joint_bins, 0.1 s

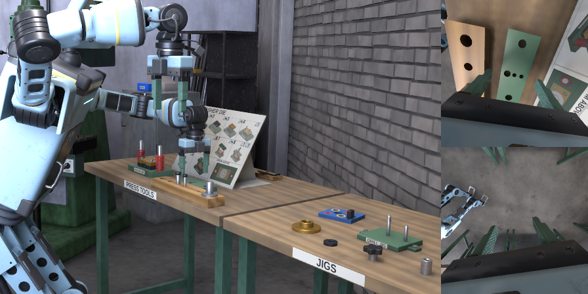R joints 12 125 26 93 124 -97 -30, 430 -455 369, 0 -1 -100, 73 -68 1, 74. L joints 98 47 -79 102 -101 92 -5, 502 248 60, -1 1 -100, 85 52 0, 90. Torso joints 422. Base. Camera 470 -1898 514, 6 98 -17, 100 -6 2

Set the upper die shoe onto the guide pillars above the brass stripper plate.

128 128 128 128 128 128 128 171 127 127 127 127 127 127 128 209 128 128 128 128
